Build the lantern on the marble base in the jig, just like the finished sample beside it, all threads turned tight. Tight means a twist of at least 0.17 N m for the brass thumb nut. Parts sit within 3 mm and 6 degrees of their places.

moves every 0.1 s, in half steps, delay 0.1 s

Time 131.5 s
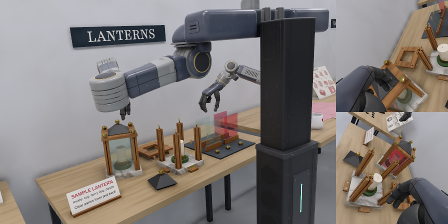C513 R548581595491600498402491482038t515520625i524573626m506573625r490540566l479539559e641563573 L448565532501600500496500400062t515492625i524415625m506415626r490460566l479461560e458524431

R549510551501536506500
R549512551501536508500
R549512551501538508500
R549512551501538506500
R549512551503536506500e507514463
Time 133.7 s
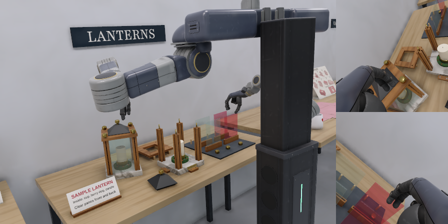C513 R584594636480596522434470569038t515520625i524573626m506573625r490540566l479539559e642578542 L448565532501600500496500400062t515492625i524415625m506415626r490460566l479461560e458524431

hold
R503522496t500503500i500498500m500499500
R503542494t501508498i500495499m500496499r500500498l500500499
R503548496t500503500i500498500m500499500r500500499l500500501
R500544498t500508498i500496499m500496499r500500499l500500499
R500536498t500499500i500499500m500498500r500500501l500500501
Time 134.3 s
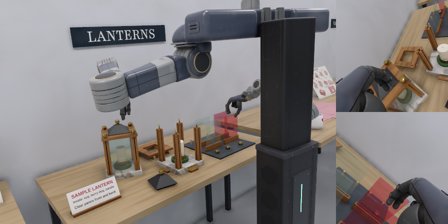C513 R584602636480596522434470569030t515526624i524570625m506571625r490540565l479539559e639580539 L448565532501600500496500400062t515492625i524415625m506415626r490460566l479461560e458524431

R502526498t500504499i500497499m500497499r499500500l500500499
R502514498t500496501i500501501m500500501r500500501l500500501
hold
hold
hold
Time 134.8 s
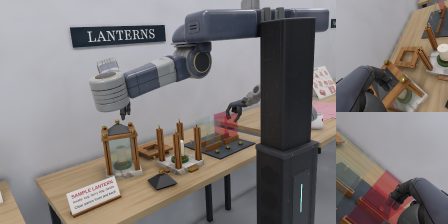C513 R584608636480596522434470569028t515526624i524569626m506569625r490540566l478539560e637582537 L448565532501600500496500400062t515492625i524415625m506415626r490460566l479461560e458524431

Rt501508500i498496500m498496500
Rt501511499i498497500
Rt502518495i498496500m499496500
Rt502517494i499496500m500495500
Rt503517493i499495500
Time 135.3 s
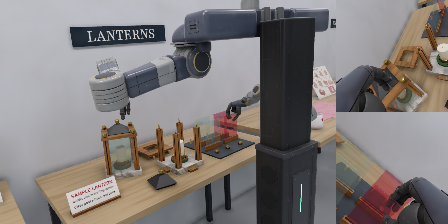C513 R584608636480596522434470569010t517540622i521565626m504565626r490540566l478539560e637581537 L448565532501600500496500400062t515492625i524415625m506415626r490460566l479461560e458524431

Rt503516492
Rt503515490i500497499
Rt502515490m500498499
Rt502515490i500495499m500496498
Rt502514489i500492498m499493497
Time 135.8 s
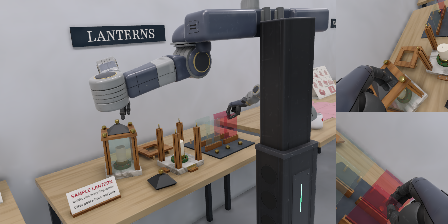C513 R584608636480596522434470569000t520555614i521565626m504564626r490540566l478539560e637581537 L448565532501600500496500400062t515492625i524415625m506415626r490460566l479461560e458524431

Rt501513490
Rt501512491
R502496498m501493497
R502484498
R502470498
R502456498e518490515
R502442498e523486521
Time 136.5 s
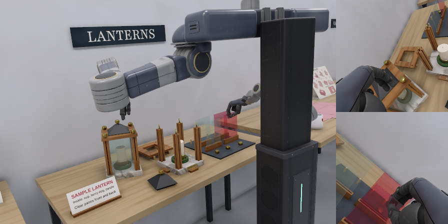C513 R584605636480595522434470569000t519555613i521565627m503564626r490540566l478539560e637581537 L448565532501600500496500400062t515492625i524415625m506415626r490460566l479461560e458524431

R500420498e530480532
R500402498e536472543
R501396496e538466550
R499398496e535462553
R493410493500496500500e529460550
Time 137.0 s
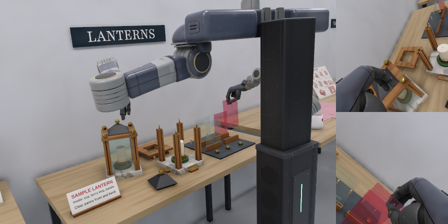C513 R584582636480596522434471569000t520556613i522566627m504563625r490540566l478539560e646575547 L448565532501600500496500400062t515492625i524415625m506415626r490460566l479461560e458524431

R487422488500492500500e524462546
R482436483500490502500e517468539
R475446478500486502500
R469454474500482500500
R462462469500478500500
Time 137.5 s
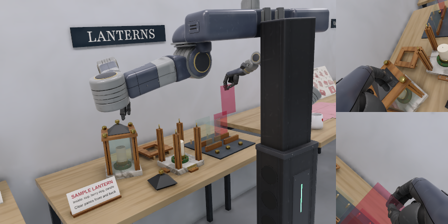C513 R579562632478596520429470564000t520556613i522566627m504563625r490540566l478539560e652565559 L448565532501600500496500400062t515492625i524415625m506415626r490460566l479461560e458524431

R453472463500474502500
R447478458502470502500
R442486454502468500500e490488527
R438490451500466500500e488488529
R436492449500464502500e480490532
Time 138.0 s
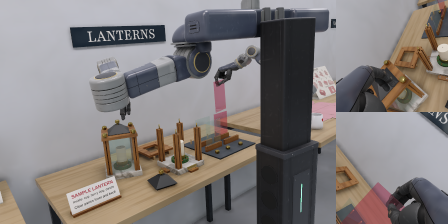C513 R566555622474595514415470543000t520556613i522566627m504563625r490540566l478539560e650561567 L448565532501600500496500400062t515492625i524415625m506415626r490460566l479461560e458524431

R434494449500462502500e475490533
R434494449500462502500e471488536
R434492449500464502500e467488538
R432492448500464502500e462488539
R432492448500464502500e456484540
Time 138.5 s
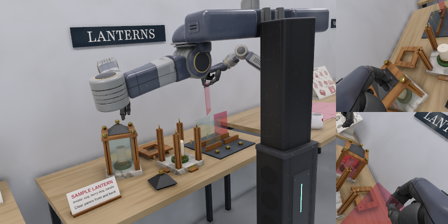C513 R547554608470595504405469511000t520556613i522566627m504563625r490540566l478539560e643557576 L448565532501600500496500400062t515492625i524415625m506415626r490460566l479461560e458524431

R434492449500464502500e452484538
R434492449502464502500e446484537
R434492449500462502500e441482536
R434492449500462502500e437480534
R434492451500464502500e431480531
